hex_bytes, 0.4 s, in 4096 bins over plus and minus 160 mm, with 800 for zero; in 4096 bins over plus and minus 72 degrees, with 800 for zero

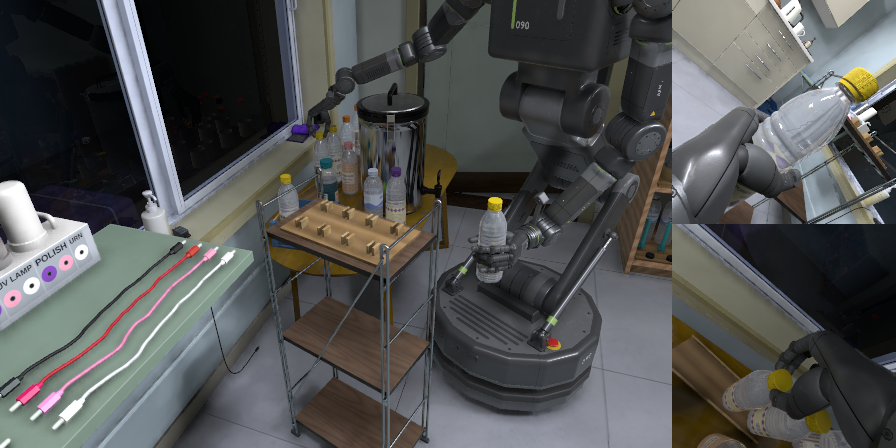R -96 607 1694, 0 100 0, -93 0 36, 23, tips 15 28 124, 24 66 125, 6 66 125, -10 40 64, -21 39 58. L 307 666 989, -100 1 9, 9 3 100, 27, tips 16 -21 124, 24 -75 128, 4 -51 115, -12 -51 117, -28 -91 108. Base. Camera 1278, -3 51 86, 100 6 0

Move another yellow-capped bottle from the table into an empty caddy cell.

81C8077218038017F9EBD80C8687CE7F87BA7E67FB7C17E48017FF7DE8048057E7800800800800800800DFE800800800800800800800800800800800800800800800800800800
